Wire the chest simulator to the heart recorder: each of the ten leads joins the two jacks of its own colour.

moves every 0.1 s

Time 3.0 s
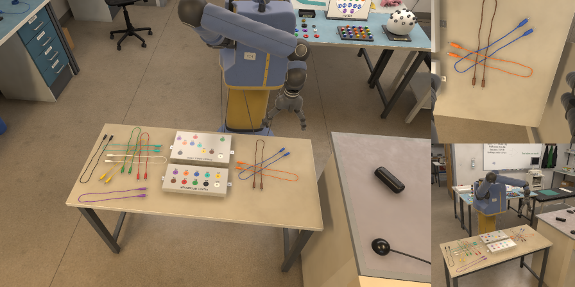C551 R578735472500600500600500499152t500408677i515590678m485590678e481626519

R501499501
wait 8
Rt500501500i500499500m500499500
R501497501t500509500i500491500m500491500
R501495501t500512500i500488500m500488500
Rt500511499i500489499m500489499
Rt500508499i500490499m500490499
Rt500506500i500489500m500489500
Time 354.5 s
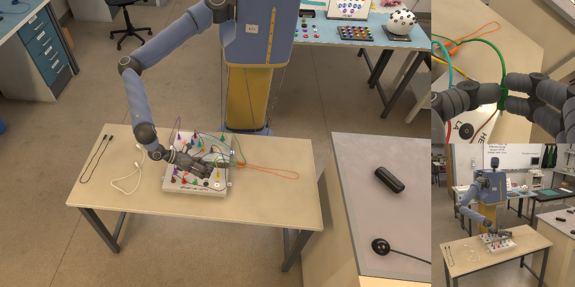C551 R493774436589545499518462409002t500487659i515510660m485512661e396712547

R454517503532513484500
R462532502524509488500t500519487i500485491m500482490
R477538502514504494500
R492536502505501498500t500520485i500484490
R502524502t500521485m500481489
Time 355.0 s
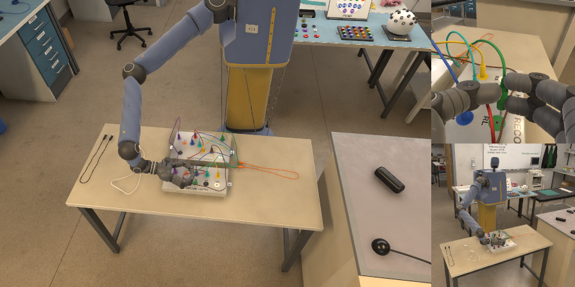C551 R476788437596529499500497400002t500487659i515510660m485512661e401719545

hold
R502500502t500519487i500486491m500483490
Ri500486492
hold
hold
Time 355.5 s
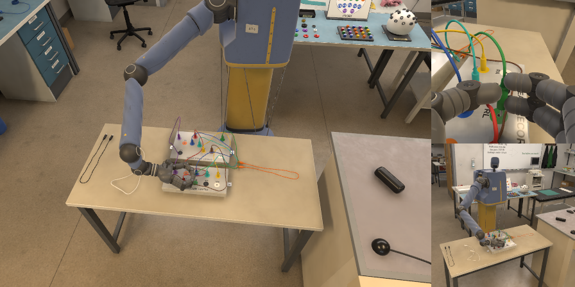C551 R476791437596529499500496400002t500487659i515510660m485512661e402720545

R503498501
hold
R503498502
hold
hold
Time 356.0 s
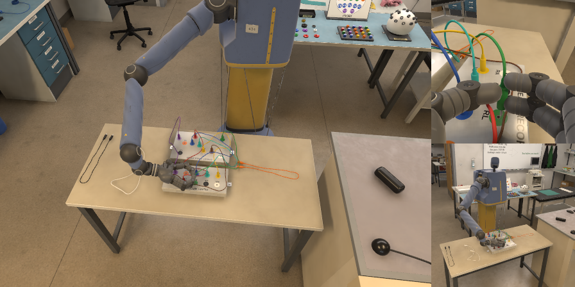C551 R477791437596529499500496400002t500487659i515510660m485512661e402721545

hold
R502502502502501496500
R503505502503501493500
R503507502i500485491m500482490
R503504501501500498500i500486491m500483490
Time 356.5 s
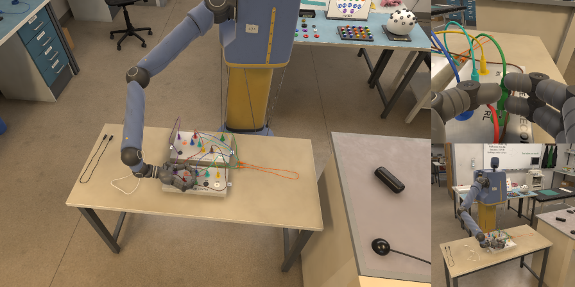C551 R477793437597523499499499400002t500487659i515510660m485512661e404723543

R504503502
R505503502
Ri500485491m500482490
Rt500522484i500483489m500480488
Rt500524483i500482488m500479487
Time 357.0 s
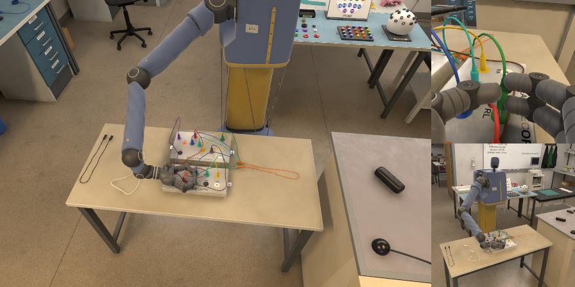C551 R478795437597523500500500400002t500487659i515510660m485512661e405724542

Rt500525481i500481487m500478486
hold
R503499502i500480487m500477486
R504500502
R505501502
R505502502
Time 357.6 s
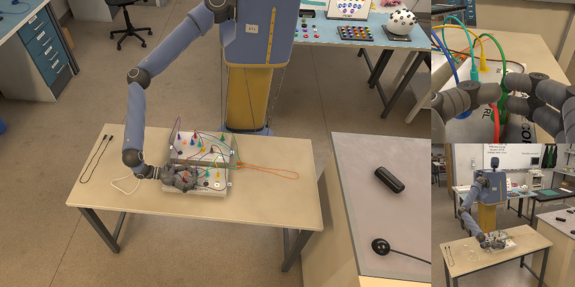C551 R478795437597524500500500400002t500487660i515510661m485512661e405724543

R504503502
R503504502
R503504502
Re504501496
hold
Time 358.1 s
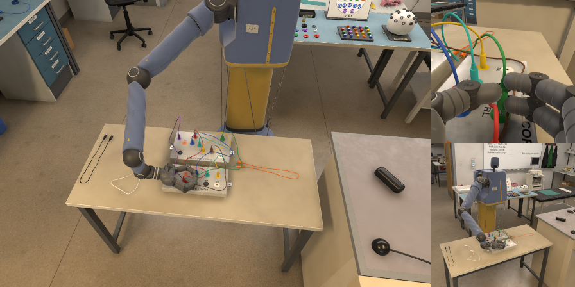C551 R478796437597525500500500400002t500487660i515510661m485512661e405723542

hold
hold
R499503502499501499500
R495503502499501502500
R492504503499501504500
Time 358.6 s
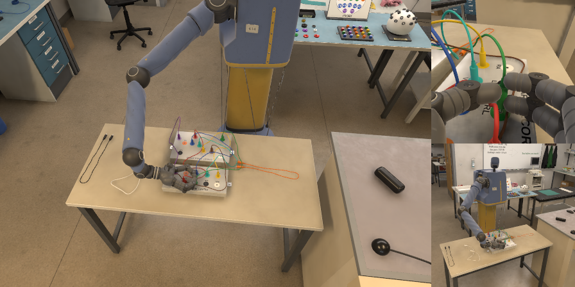C551 R478796437596527500500500400002t500487660i515510660m485512662e404722542

R491504503500501505500
R492505502
R493507502t500526479i500480487m500476483
R495508502
R496509502
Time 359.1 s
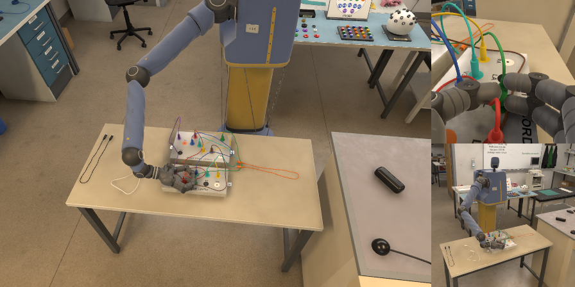C551 R476799437595531499499500400002t500486661i515509660m485512664e404721542

hold
hold
hold
R499502501t500527479m500476484
R501499501t500520485i500487492m500483488
R502499501t500505494i500499497m500496493
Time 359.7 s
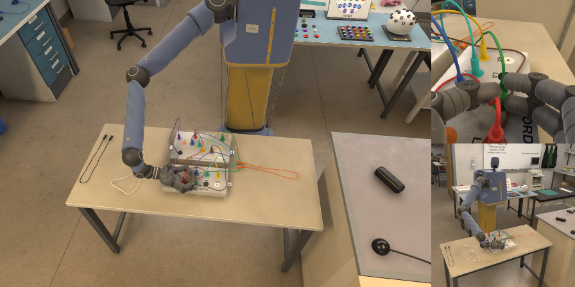C551 R476799437595531500500500400002t500486661i515509660m485512664e404722542

Rt500495498i500508500m500505496
Rt500493499i500510501m500507497
R500498502t500493499i500510502m500508499
R498496502t500496499i500505500m500505500
R495494502t500499499i500501500m500501500
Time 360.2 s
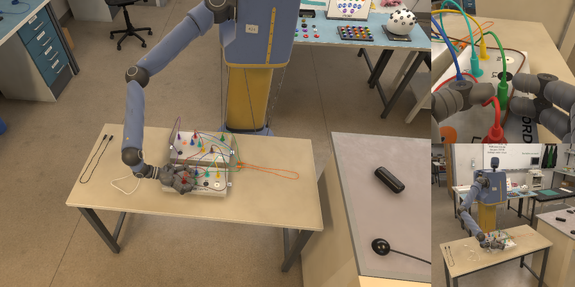C551 R476799437595531499499500400018t500479658i515519660m485520659e403721543

R492488501t500501500
R491481502
R495468502
R502457503497498501500
R512457506484493504500t500501500
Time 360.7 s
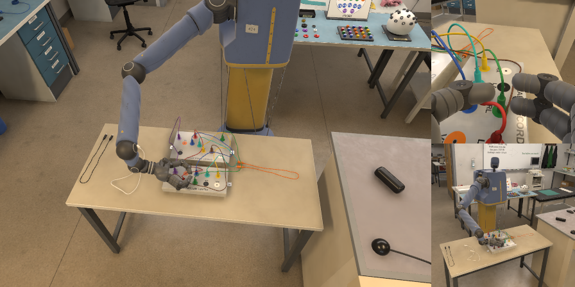C551 R473786438595532499500498400017t500479659i515519660m485519659e398717547

R519464510470488508500
R521477512463484510500e485477510
R519487511460481511500e489475505
R518494510460479511500e493477500
R517497510461478511500e495480499
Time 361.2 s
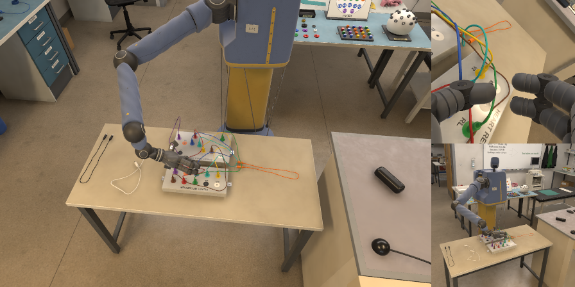C551 R482776443588548500532441426016t500480659i515519660m485519659e390705552

R517497510462476510500e497480496
R517497510463475511500
R517497510464474511500
R518496510465472511500
R518497510466470511500
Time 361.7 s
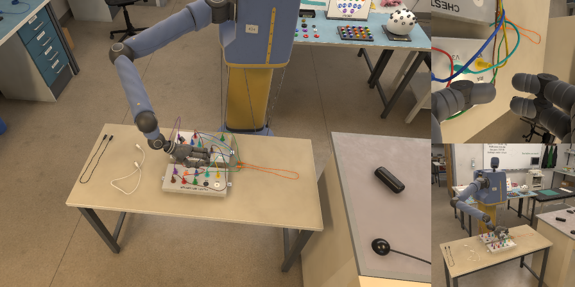C551 R490776447577564501564423498016t500480659i515519660m485519659e389695551

R518497510467469511500
R518498510469468510500
R518498510470466510500
R518497510471465510500e509481483
R518497510472464510500e509479484
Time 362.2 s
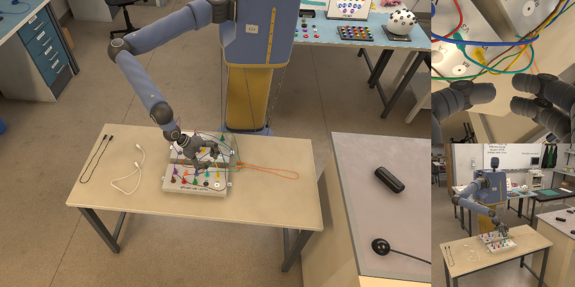C551 R499776452563577502552456573016t500480659i515519660m485519659e391686545

R518497510474463510500
R518498510476462510500
R519496509477461510500
R519497510478460510500
R518498510480460510500e518479477
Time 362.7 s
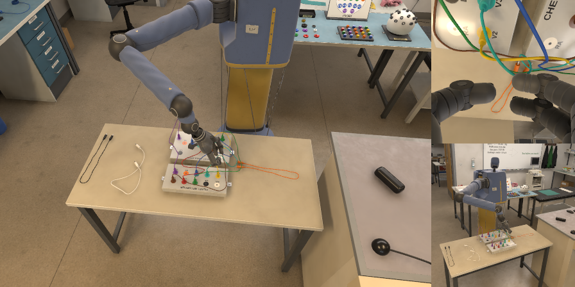C551 R506776457548587503498497600016t500480659i515519660m485519659e398676535

R518498510481459510500
R519497510483458509500
R519498510485457509500
R518498510487457509500
R518498509488456509500e529479475
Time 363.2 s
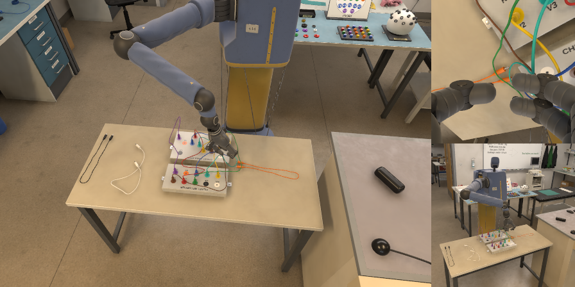C551 R516776462529596504423520561016t500480659i515519660m485519659e409666524

R518498510490455509500e533477474
R519498510492455509500
R519500510493455509500
R519503510495455509500
R518506510497455509500e542483475
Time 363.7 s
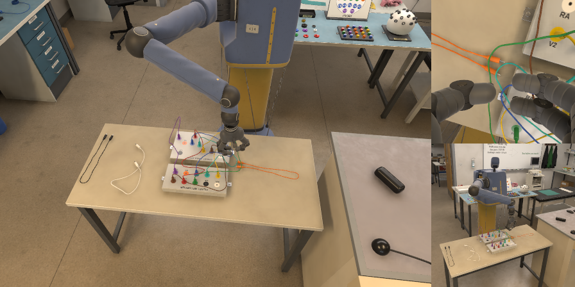C551 R524776466511599505401512489016t500480659i515519660m485519659e428655511

R519510510499455508500
R520515511501455508500
R521523512502457508500
R523535512502470505500
R522546512501485503500
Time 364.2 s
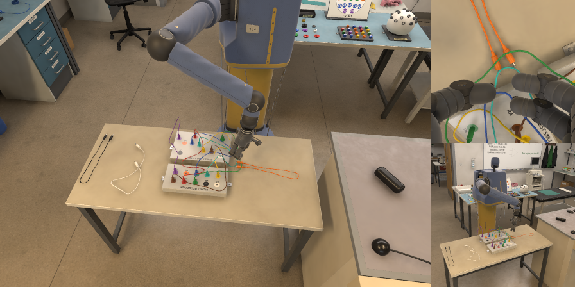C551 R533786472492599507438500421016t500480659i515519660m485519659e452653498

R513546510500495501500e522529488
R505536505
R502519501
hold
hold
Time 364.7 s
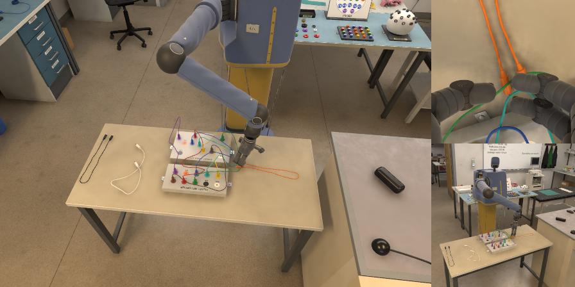C551 R538804474490599507445500417016t500480659i515519660m485519659e458662494

R501498501
hold
hold
R500499501
R499499501
hold
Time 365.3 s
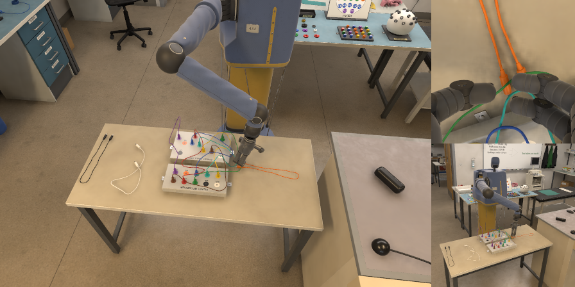C551 R538804474490599507445500417016t500480659i515519660m485519659e458662495

hold
hold
R514497497496499495500
R524497495493498490500
R519506497495498492500
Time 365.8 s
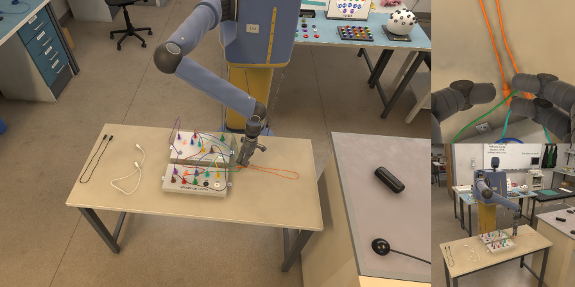C551 R542804473497600502446500416016t500480659i515519660m485519659e455663496

R508515499
R503518500
R500514501
R495509504
R490504505
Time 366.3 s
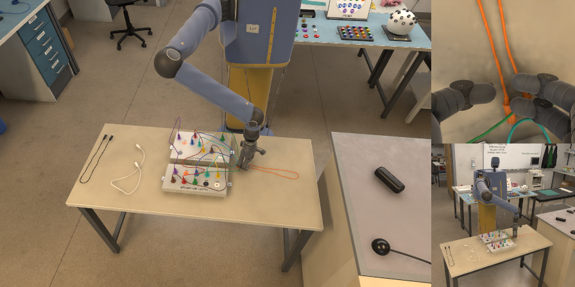C551 R543811473500600500446500416016t500480659i515519660m485519659e455669496

R487500505m500500501
R487500505m500500501
R487500504
R487500505m500500501
R486500505
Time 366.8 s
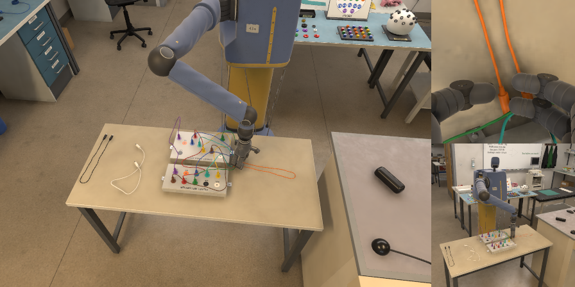C551 R537812475500600500446500416016t500480659i515519660m485518659e448669498

R488500505m500501502
R500499501
R511499499
R514500502
R511500507m500501501
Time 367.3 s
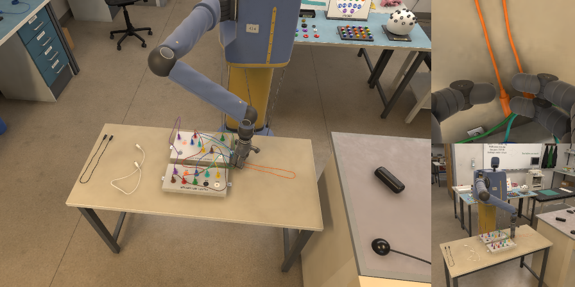C551 R537811476499600500446500416016t500480659i515519660m485519661e448669498

R508500511
R507500512
R507500511
R508500510m500500499
R506502505504500505500m500500499
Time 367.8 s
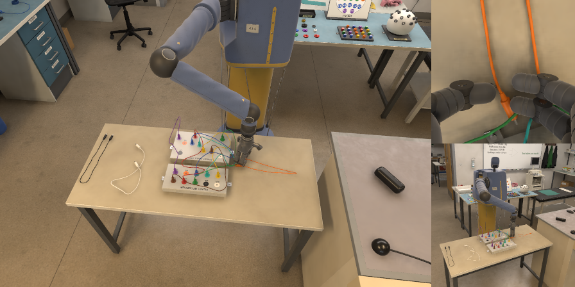C551 R540812480500600500446500416017t500480659i515519660m485520661e450670497

R503503501507500510500
R503503499505500508500e530499489
R502503500502500504500m500499500
hold
hold
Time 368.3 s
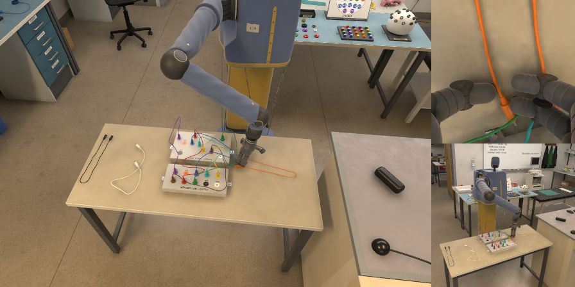C551 R541813480490599506446500416016t500480659i515518659m485519660e461669493

R500501501
Ri500501502
Ri500502502
R498501502t500499500i500502503
R487501506
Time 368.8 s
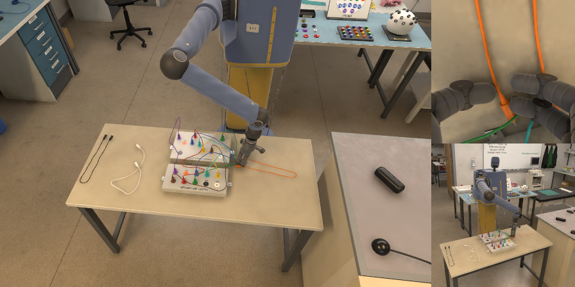C551 R541813480490599506446500416015t500480658i515517659m485519660e461669493

R478500509i500503503m500500499
R482500507
Ri500504503
Ri500504503
Ri500505504m500500501
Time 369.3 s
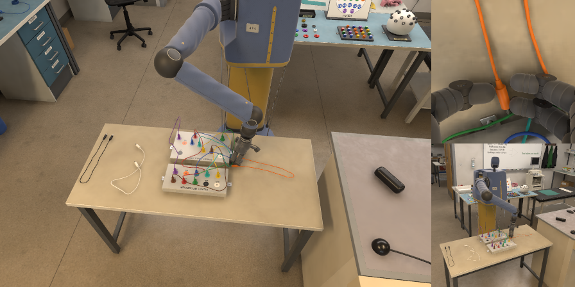C551 R534813483490599506446500416016t500480658i515517659m485518659e455669495

R500501501
Rt500505500i500498502m500496500
Ri500496501m500495500
Rt500505500m500495500
Rt500501500i500496501m500495500
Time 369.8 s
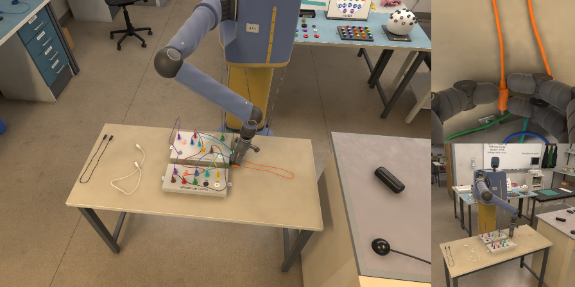C551 R534813482490599506446500416008t500484659i515513659m485515660e455669496

Rt500498500i500497501m500501500
Ri500497501
Rt500501499i500501500m500498499
Rt500511494i500494497m500490495
Rt500519488i500488493m500483491
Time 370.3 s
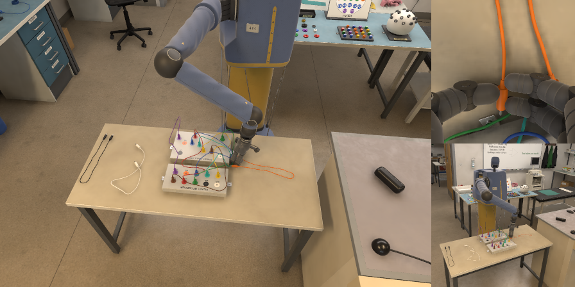C551 R534814482490599506446500416004t500486657i515511658m485513659e455669495

R501500502t500522486i500483491m500481489
Rt500521486m500481489
hold
Rt500521486i500483491m500480489
Rt500521485i500483490
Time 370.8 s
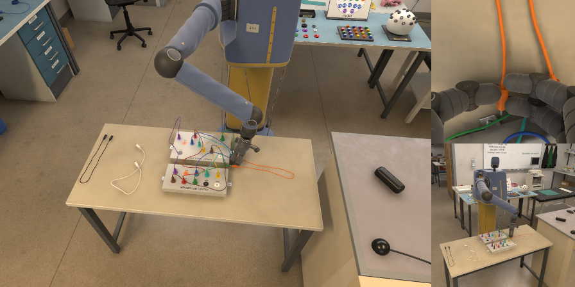C551 R534814482490599506446500416002t500486657i515510658m485513660e455669495

Rt500522485
R501498502
R501495502
R501490501i500482490m500479488
R501485501t500519487i500484492m500482490
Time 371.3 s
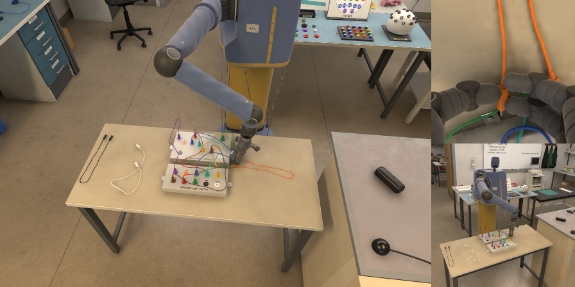C551 R534812483490599507446500416002t500487658i515510659m485512660e455668496

R500479501t500516489i500487493m500484491
R501478501
R501486500t500517489
R501495501
hold
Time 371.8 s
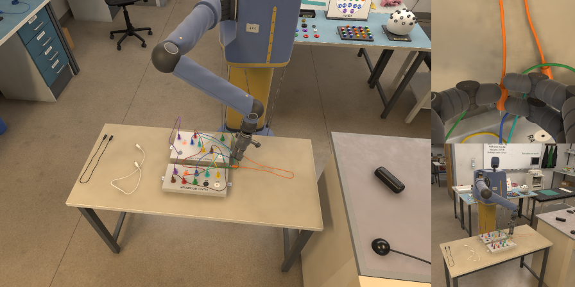C551 R534805483490599506446500416002t500487658i515509659m485512660e453663496

hold
R501509501
R501518501
R501519501
R501513500
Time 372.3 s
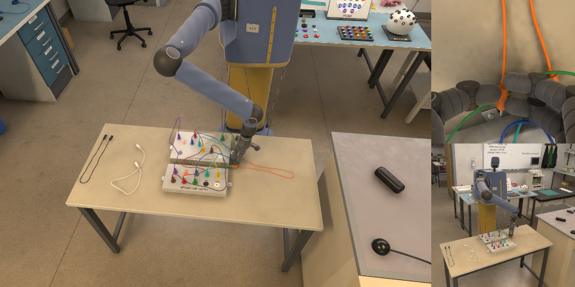C551 R534811483490599507446500416002t500487658i515509659m485512660e454667496

R501509501
R501505501
hold
Rt500519487i500485491m500482490
Rt500521485i500483490m500480489
Rt500523483i500481488m500479487
Rt500523484i500482489m500479488
